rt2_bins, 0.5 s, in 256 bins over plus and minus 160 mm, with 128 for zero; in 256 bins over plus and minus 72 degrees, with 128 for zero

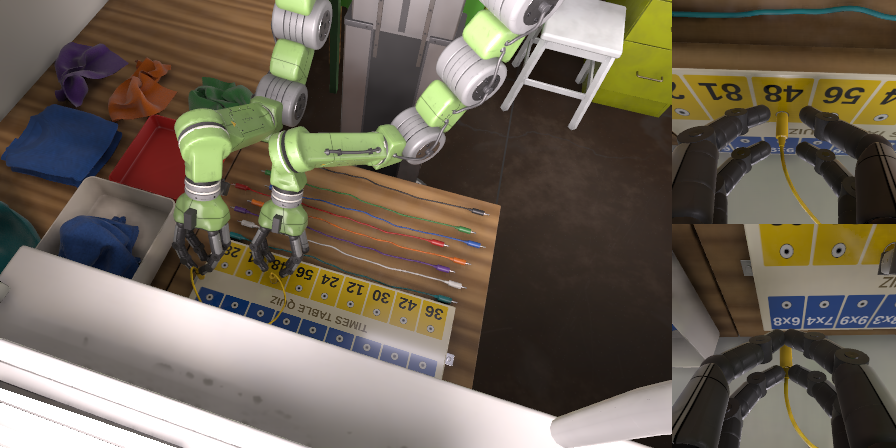R 578 -235 151, 50 -1 -86, 1 100 0, 0, tips 18 -5 147, 18 7 147, -18 11 147, -18 -7 147. L 513 -113 79, 54 -1 -84, 1 100 0, 24, tips 18 20 147, 18 -20 146, -18 -19 147, -18 19 147. Base. Camera 845 95 942, -47 -12 -88, -29 96 2

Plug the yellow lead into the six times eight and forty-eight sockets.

0 135 131 93 128 128 128 255 128 128 128 128 128 128 128 128 128 128 128 128 123 135 179 128 130 125 202 128 128 128 128 128 128 128 128 128 128 129 128 128 128 128
